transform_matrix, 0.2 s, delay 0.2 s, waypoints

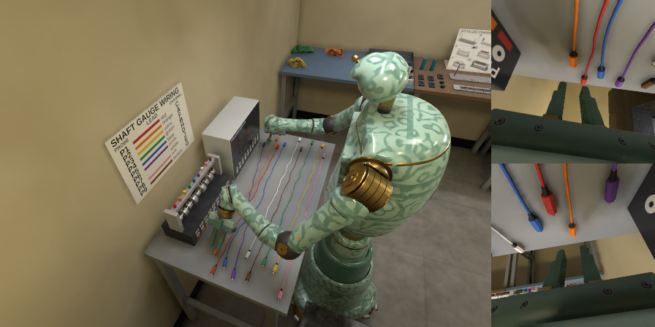R 498 -400 72, 9 -64 -76, 99 13 1, 23. L 492 361 67, 7 66 -75, -99 13 2, 23. Base. Camera 121 799 1014, 32 -65 -68, -92 -40 -5
right matrix: -0.093 0.992 0.087 0.498 0.756 0.127 -0.642 -0.400 -0.648 0.006 -0.762 0.072; gripper: 0.023
left matrix: -0.110 -0.991 0.072 0.492 -0.742 0.130 0.657 0.361 -0.661 0.019 -0.750 0.067; gripper: 0.023
base: 0.000 0.000 0.000

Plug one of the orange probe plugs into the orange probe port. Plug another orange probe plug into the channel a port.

right matrix: 0.001 1.000 0.010 0.502 0.773 0.005 -0.635 -0.402 -0.635 0.008 -0.773 0.048
left matrix: -0.014 -1.000 -0.003 0.495 -0.762 0.008 0.648 0.360 -0.648 0.011 -0.762 0.044
